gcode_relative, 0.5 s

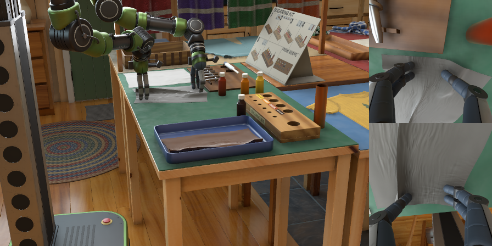R 339 154 817, 0 -2 -100, 10 -99 2, 63, tips 0 -46 144, 12 34 147, -12 34 147. L 568 177 817, 0 3 -100, 11 -99 -3, 52, tips 0 30 144, 12 -39 146, -12 -39 147. Base. Camera 303 -1666 1389, 10 93 -36, 99 -12 -3

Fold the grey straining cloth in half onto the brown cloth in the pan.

T1 G91 G1 X0.1 Y-0.6 Z-1.4 A0.6 B0.1 C0.3 S84.6
T1 M100 (thumb) 0.0 0.1 0.6
T1 M100 (index) 0.0 5.5 0.0
T1 M100 (middle) 0.0 11.3 -1.2
T2 G91 G1 X-0.2 Y0.4 Z0.0 A-0.3 B0.0 C-0.1 S95.6
T2 M100 (thumb) 0.0 17.3 -3.3
T2 M100 (index) 0.0 1.2 -0.4
T2 M100 (middle) 0.0 -1.9 0.0
